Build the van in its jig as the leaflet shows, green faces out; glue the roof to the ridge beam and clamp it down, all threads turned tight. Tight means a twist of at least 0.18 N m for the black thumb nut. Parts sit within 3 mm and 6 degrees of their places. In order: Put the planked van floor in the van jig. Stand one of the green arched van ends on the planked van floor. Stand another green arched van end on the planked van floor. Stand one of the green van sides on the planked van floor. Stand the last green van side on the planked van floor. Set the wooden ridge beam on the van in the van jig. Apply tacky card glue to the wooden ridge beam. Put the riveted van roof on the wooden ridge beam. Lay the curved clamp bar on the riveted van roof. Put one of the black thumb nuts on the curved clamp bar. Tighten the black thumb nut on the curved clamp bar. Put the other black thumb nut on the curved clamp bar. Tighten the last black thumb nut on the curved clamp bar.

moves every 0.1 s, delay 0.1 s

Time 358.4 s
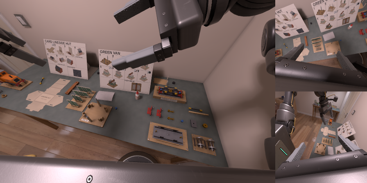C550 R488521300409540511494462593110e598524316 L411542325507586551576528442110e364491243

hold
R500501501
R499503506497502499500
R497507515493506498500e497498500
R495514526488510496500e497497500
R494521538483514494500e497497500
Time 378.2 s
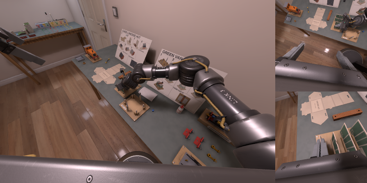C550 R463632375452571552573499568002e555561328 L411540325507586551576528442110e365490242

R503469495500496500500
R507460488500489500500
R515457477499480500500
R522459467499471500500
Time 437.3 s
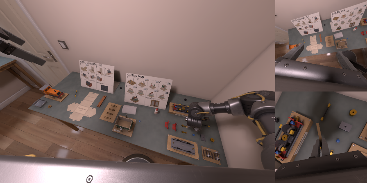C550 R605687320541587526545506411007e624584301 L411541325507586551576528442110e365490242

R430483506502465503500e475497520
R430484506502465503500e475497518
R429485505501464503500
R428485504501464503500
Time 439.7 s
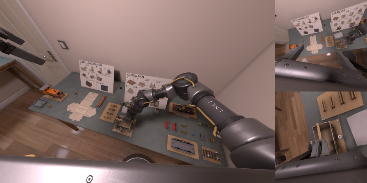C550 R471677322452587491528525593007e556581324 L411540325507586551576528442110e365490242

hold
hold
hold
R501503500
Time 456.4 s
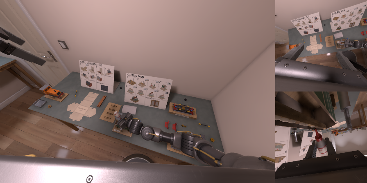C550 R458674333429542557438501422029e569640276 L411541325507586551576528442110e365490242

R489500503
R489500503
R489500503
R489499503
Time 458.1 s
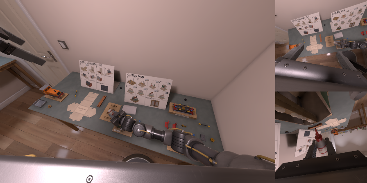C550 R446671336429542557438501422029e557638278 L411541325507586551576528442110e365490242

R502507499
R502504499
R506502498
R510501497
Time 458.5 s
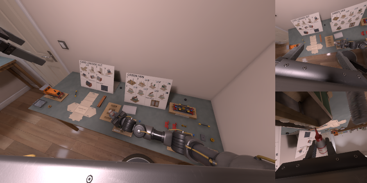C550 R447674336429542556438501422029e557638277 L411541325507586551576528442110e365490242

R511499497
R511499497e512500501
R512500497
R512499497
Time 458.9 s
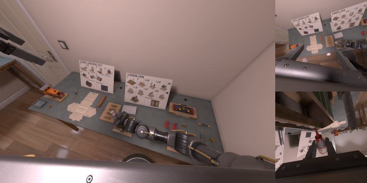C550 R451674334429542556438501421029e562639277 L411541325507586551576528442110e365490242

R512500497
R511500497
R511500497
R511499496
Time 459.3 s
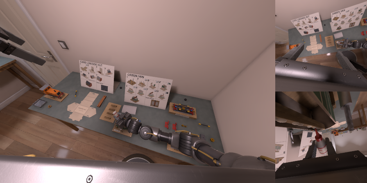C550 R456674333429542556438501422029e567639276 L411541325507586551576528442110e365490242

R511499496
R512500497
R512500497
R511500496
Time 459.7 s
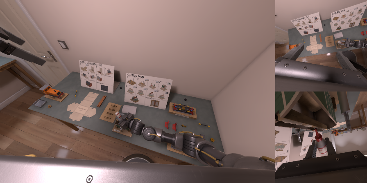C550 R461674332429542556438501422029e571640275 L411541325507586551576528442110e365490242

R511500497
R511500497
R512500497
R511500496
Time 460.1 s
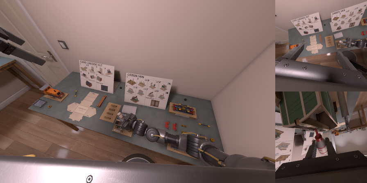C550 R466674330429542556438501422029e577640273 L411541325507586551576528442110e365490242

R511499497
R512500497e512498500
R512500496
R511500497
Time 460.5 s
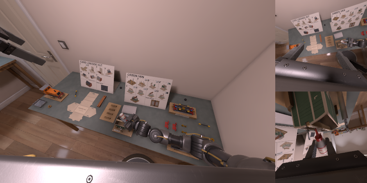C550 R471674329429542557438501422029e582639272 L411541325507586551576528442110e365490242

R508500497
R506499498
R504496499
R501492499
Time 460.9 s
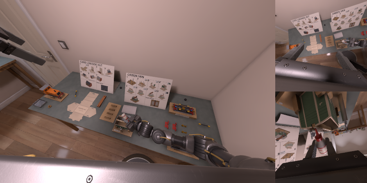C550 R473674328429542557438501422029e584639271 L411541325507586551576528442110e365490242

R500493500
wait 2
R500499500
hold
R496500501
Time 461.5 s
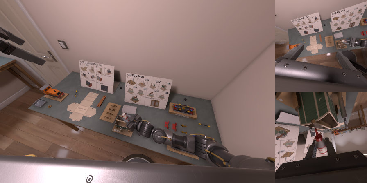C550 R474671328429542556438501422029e585639272 L411541325507586551576528442110e365490242

R487502503
R481503504
R479504504
R482504504
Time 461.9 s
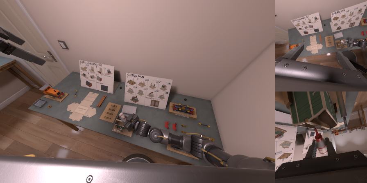C550 R467673329429542556438501421029e579640273 L411541325507586551576528442110e365490242

R488504503
R494503502
R496501501
R497500501
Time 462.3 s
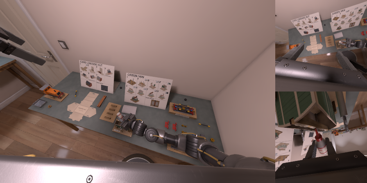C550 R463674330429542557438501422029e575640273 L411541325507586551576528442110e365490242

R497500501
R494499501
R488499503e489499506
R487499504e488498506
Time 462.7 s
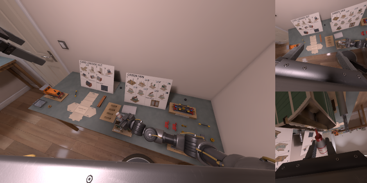C550 R461674331429542556438501422029e573640273 L411541325507586551576528442110e365490242

R491500503e491499504
R495500501
R497500500
R495500501
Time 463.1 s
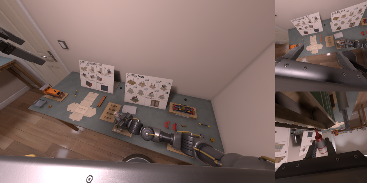C550 R458674332429542557438501422029e569640275 L411541325507586551576528442110e365490242

R491500502
R488500503
R487499504
R489500504
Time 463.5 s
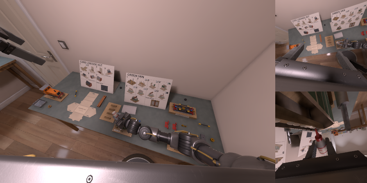C550 R454674333429542556438501421029e566640276 L411541325507586551576528442110e365490242

R493499502
R496500501
R497499501
R494499502
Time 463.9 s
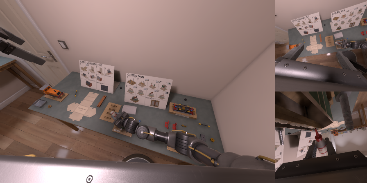C550 R451674334429542556438501422029e562639276 L411541325507586551576528442110e365490242

R489500504
R488500505
R492500504
R496500502
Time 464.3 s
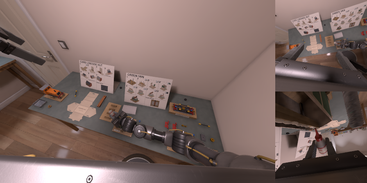C550 R447674336429542557438501422029e558639277 L411541325507586551576528442110e365490242

R498500501
R499497501
R499491500
R500491500
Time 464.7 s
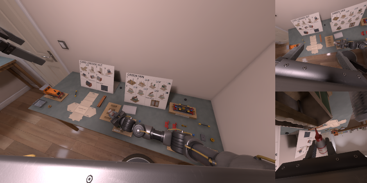C550 R446673336429542557438501422029e556638278 L411541325507586551576528442110e365490242

R500495500
hold
hold
hold
R504485500502499498500e507496508
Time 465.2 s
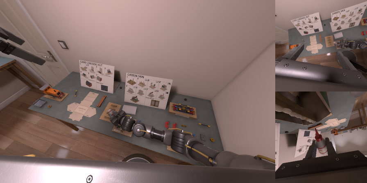C550 R446671336429542557438501422029e557638278 L411541325507586551576528442110e365490242

R511472502507497495500e516492514
R527473506518492486500e532488522
R542485509529487478500e543484525
R552496511535484472500e549480525
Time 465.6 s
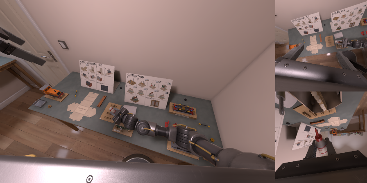C550 R453663338431542558446523419029e564635283 L411541325507586551576528442110e365490242

R553503512535484471500e546479520
R553509512535485470500e543479516
R552511511535485469500
R553513511535485468500
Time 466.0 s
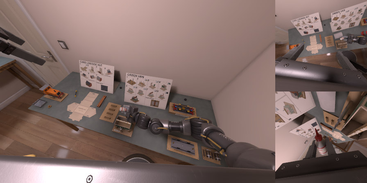C550 R474664342434540564484576436029e582627292 L411541325507586551576528442110e365490242

R552515511534485467500
R552516511533486467500
R553517511532486466500e526483504
R553519511532486465500e523484503
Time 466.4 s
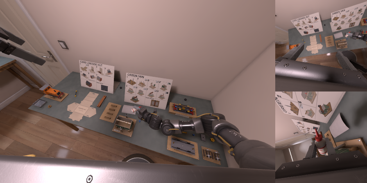C550 R496670347438538569534592480029e596620294 L411541325507586551576528442110e365490242

R552519511531486465500e520487501
R552522511531487464500e517490499
R552522511530487464500
R552524511529487463500e513499492
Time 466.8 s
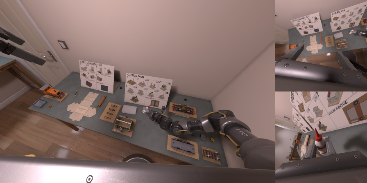C550 R520680352443536574577556532029e606614295 L411541325507586551576528442110e365490242

R551525511528488464500e512504487
R543526508524490469500e507510484
R532525505517493476500e501512486
R518521503510496486500
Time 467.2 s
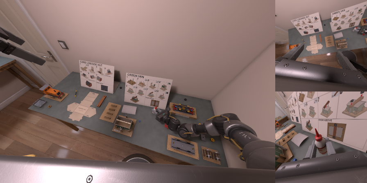C550 R536689355447534578584509553029e609615291 L411541325507586551576528442110e365490242

R506516501
R499511500
R500507501
R500504500
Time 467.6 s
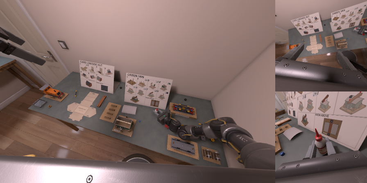C550 R540695356448534578583499556029e607620288 L411541325507586551576528442110e365490242

hold
hold
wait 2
R500499500500500500521
hold
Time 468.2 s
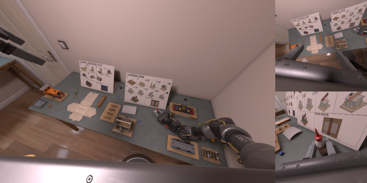C550 R540696356448534578583499556029e606620287 L411541325507586551576528442110e365490242

hold
hold
hold
hold
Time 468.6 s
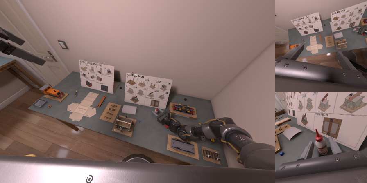C550 R540696356448534578583499556050e606620288 L411541325507586551576528442110e365490242

R502498497
R505493492
R511485485
R516479477
R514470477499499500540
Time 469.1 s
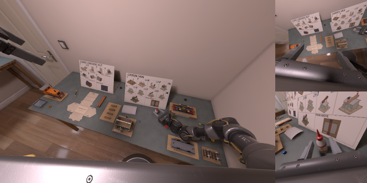C550 R542693353448534578583499556050e611618287 L411541325507586551576528442110e365490242

R506461483498498499540
R489458495496494497540e526468505
R466463505491488493540e513464520
R449474512488482490530
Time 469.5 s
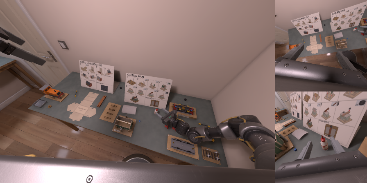C550 R543679346446538575581500558068e623607286 L411541325507586551576528442110e364490243

R440486515486479487500
R438499515486478485500
R439507515487478483500
R441513515488479482500e427471552
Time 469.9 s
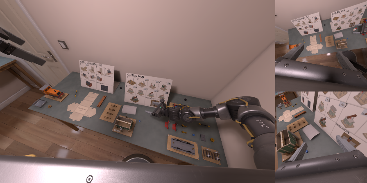C550 R521672351437559551563500578098e614593304 L411541325507586551576528442110e365490242

R442517515490479481500e414476545
R445523514491479481500
R447528513493480481500
R457529511495484484500
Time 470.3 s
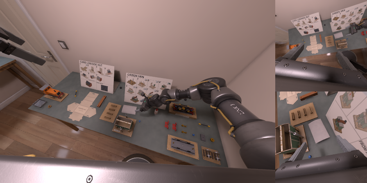C550 R497679357443579522536499593098e581584322 L411541325507586551576528442110e365490242

R470527508497489489500
R484521505499494493500
R493512502500497497500e478513492
R499505501e493509496
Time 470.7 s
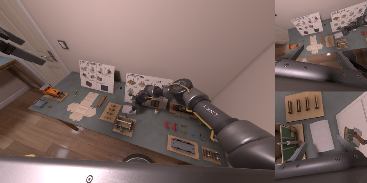C550 R484690360455589509519500598098e552588321 L411541325507586551576528442110e366490242

hold
hold
R499500500
hold
